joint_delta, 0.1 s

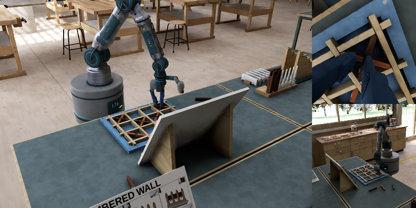R joints -11 30 126 -1 23 79, 451 78 39, 0 0 -100, 93 38 0, 16. Torso joints 170. Base. Camera 1267 -1145 825, -50 72 -47, 82 57 0

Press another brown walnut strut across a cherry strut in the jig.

R500508500500492500500 B500500500
